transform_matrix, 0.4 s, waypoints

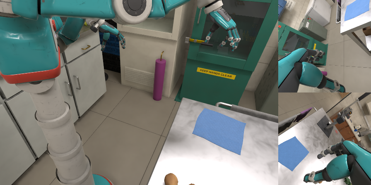R 498 -182 1165, -2 2 -100, 61 -80 -2, 45, tips 13 -4 82, 14 36 83, 3 66 83, -8 68 80, -19 69 68. L 252 54 1093, 0 0 -100, -100 0 0, 63, tips 10 8 81, 14 -69 82, 3 -70 83, -8 -70 80, -19 -69 68. Camera 120 -546 1351, 29 74 -60, 94 -35 2
right matrix: 0.796 0.605 -0.016 0.498 0.606 -0.796 0.018 -0.182 -0.002 -0.024 -1.000 1.165; gripper: 0.045; thumb: 0.013 -0.004 0.082; index: 0.014 0.036 0.083; middle: 0.003 0.066 0.083; ring: -0.008 0.068 0.080; little: -0.019 0.069 0.068
left matrix: -0.001 -1.000 -0.001 0.252 -1.000 0.001 0.001 0.054 -0.001 0.001 -1.000 1.093; gripper: 0.063; thumb: 0.010 0.008 0.081; index: 0.014 -0.069 0.082; middle: 0.003 -0.070 0.083; ring: -0.008 -0.070 0.080; little: -0.019 -0.069 0.068

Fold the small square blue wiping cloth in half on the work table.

right matrix: 0.796 0.605 -0.018 0.497 0.605 -0.796 0.017 -0.183 -0.004 -0.025 -1.000 1.055; thumb: 0.013 -0.005 0.082
left matrix: 0.000 -1.000 -0.003 0.252 -1.000 0.000 0.002 0.055 -0.002 0.003 -1.000 0.983
